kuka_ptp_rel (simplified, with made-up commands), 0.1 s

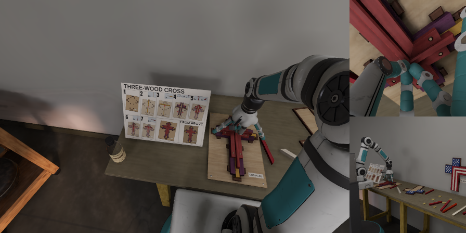R joints 2 10 126 -1 43 -1, 474 -19 59, 2 -1 -100, 100 -2 2, 0, tips 0 -8 146, 103 -34 138, 8 3 147, -5 4 147, -105 -34 137. Torso joints 527. Base. Camera 13 198 705, 60 9 -79, 15 -99 0

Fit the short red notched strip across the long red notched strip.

PTP_REL {A1 -0.02, A2 -0.53, A3 -0.24, A4 -0.01, A5 0.76, A6 0.03}
SET_thumb({thumb_x 0.0, thumb_y -1.8, thumb_z 0.1})
SET_ring({ring_x 0.0, ring_y 1.3, ring_z -0.4})
SET_little({little_x -0.1, little_y -0.1, little_z -1.1})
